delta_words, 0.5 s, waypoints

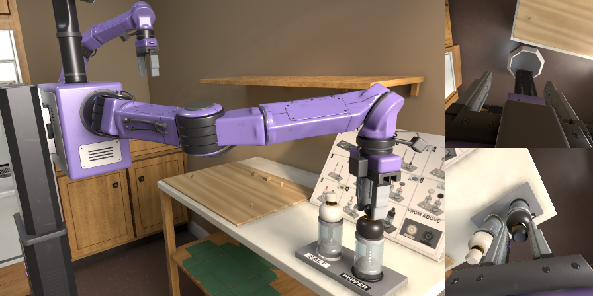R 291 304 634, 0 100 0, 24 0 -97, 35. L -280 19 1297, 0 100 0, 60 0 -80, 94. Base. Camera 475, -1 24 97, 100 5 0

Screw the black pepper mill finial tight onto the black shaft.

R near 1 cw 64 close 16 L right 0 B500500501
